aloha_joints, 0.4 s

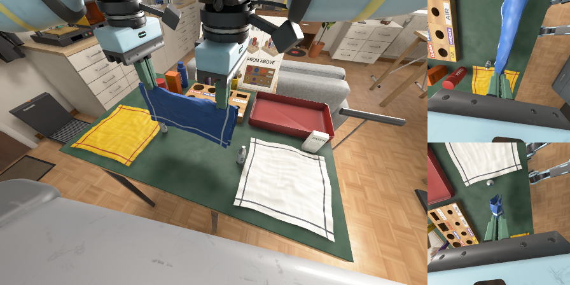R joints 147 4 -92 85 -62 93 1, 441 49 229, 0 -1 -100, -98 18 0, 2. L joints 141 46 -87 102 110 -105 -42, 477 230 227, -1 0 -100, -98 20 1, 2. Torso joints 382. Base. Head 12 52. Camera 197 16 417, 60 13 -79, 21 -98 0
[2.453, 0.795, -1.518, 1.778, 1.914, -1.833, -0.734, 0.02, 2.564, 0.074, -1.607, 1.477, -1.087, 1.626, 0.014, 0.02, 0.382, 0.000, 0.000, 0.000, 0.211, 0.909]

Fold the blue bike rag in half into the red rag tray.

[2.455, 0.778, -1.517, 1.762, 1.901, -1.826, -0.715, 0.00, 2.559, 0.085, -1.607, 1.457, -1.102, 1.636, -0.032, 0.00, 0.382, 0.000, 0.000, 0.000, 0.210, 0.909]
